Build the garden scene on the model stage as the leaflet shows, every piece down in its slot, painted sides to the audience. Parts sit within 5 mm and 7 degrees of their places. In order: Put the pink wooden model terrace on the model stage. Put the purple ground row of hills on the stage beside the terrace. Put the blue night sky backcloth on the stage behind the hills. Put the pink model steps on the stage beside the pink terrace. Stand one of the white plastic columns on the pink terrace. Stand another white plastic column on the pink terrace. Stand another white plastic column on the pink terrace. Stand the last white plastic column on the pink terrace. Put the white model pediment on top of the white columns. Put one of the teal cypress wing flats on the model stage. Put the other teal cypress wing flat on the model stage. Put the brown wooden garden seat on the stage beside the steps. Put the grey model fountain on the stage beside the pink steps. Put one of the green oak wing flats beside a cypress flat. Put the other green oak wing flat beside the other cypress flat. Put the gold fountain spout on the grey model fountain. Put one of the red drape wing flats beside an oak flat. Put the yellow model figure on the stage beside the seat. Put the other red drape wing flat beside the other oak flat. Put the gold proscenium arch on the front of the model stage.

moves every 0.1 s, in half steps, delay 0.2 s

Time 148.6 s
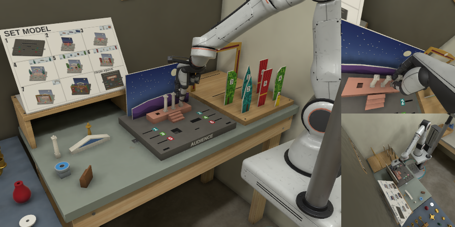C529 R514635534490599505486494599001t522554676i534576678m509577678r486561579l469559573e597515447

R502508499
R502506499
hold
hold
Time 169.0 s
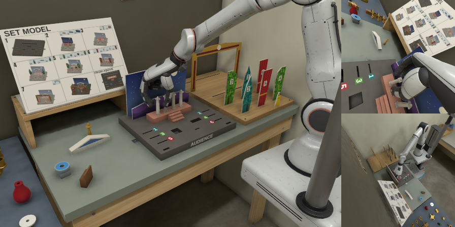C529 R489632515503600509402501521039t521536677i534597678m509597678r486557594l469556585e591517452

R490394489503504501500
R469396478506508499500
R451424464508514498500
R438468457511518499500
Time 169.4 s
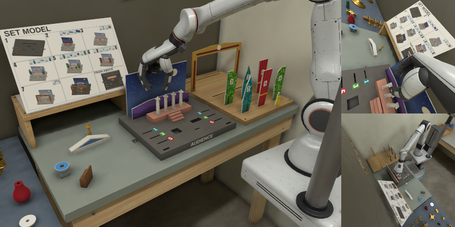C529 R486611513503599511403501524039t521536677i534597678m509597678r486557594l469556585e597515446

R431498452513520500500
R430512450513520500500
R429518448514518502500
R426522448514520502500
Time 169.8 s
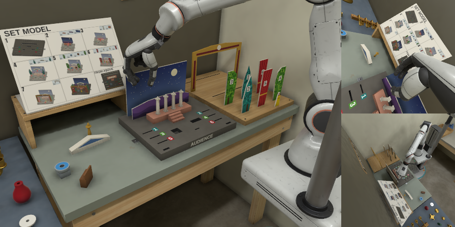C529 R471608504507598519408499538039t521536677i534597678m509597678r486557594l469556585e590516444

R419528442514522502500
R410532438516524501500
R405532436520526499500
R408532437521528501500
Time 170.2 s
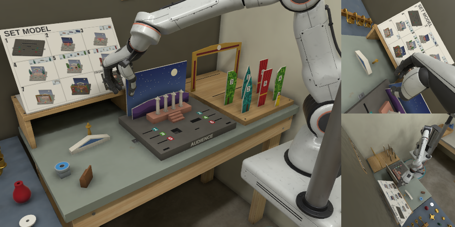C529 R453614493511595528416494554039t521536677i534597678m509597678r486557594l469556585e574522442

R415534442519526502500
R422534448516522501500
R432548454513518500500
R444572461511516499500
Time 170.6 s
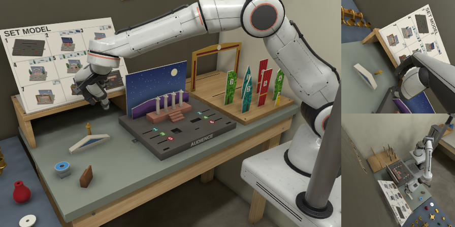C529 R434620482518591537428486568039t521536677i534597678m509597678r486557594l469556585e550539436

R462582474509510500500
R483572488504504500500
R499544498
R503518501
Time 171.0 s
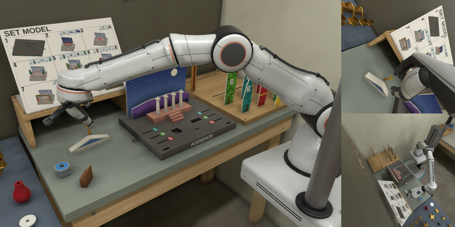C529 R425635476522588541434482573039t521536677i534597678m509597678r486557594l469556585e537557431

hold
hold
hold
hold
hold
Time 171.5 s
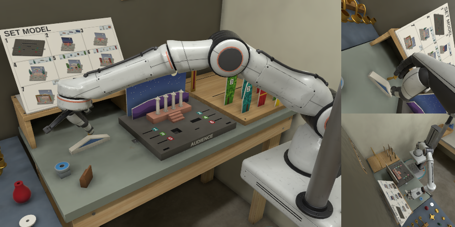C529 R425638476522588541434482573039t521536677i534597678m509597678r486557594l469556585e537557431

hold
R504520500
R504544500
R502560499500502500500
R502558499
R502548499
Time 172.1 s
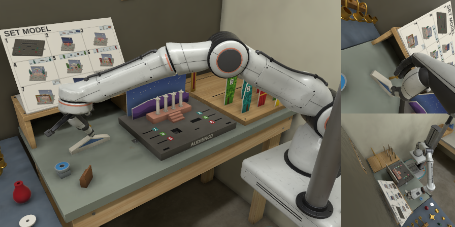C529 R425644476522589541434482573039t521536677i534597678m509597678r486557594l469556585e535561431

R503532501
R502514499
hold
hold
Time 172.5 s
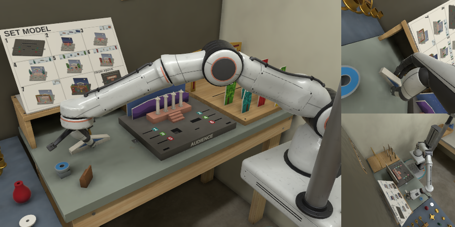C529 R425654476522588541435482574039t521536677i534597678m509597678r486557594l469556585e533564431

hold
hold
Rt500504500i500497500m500498500
Rt500506500i500494500m500495500
Rt500506500
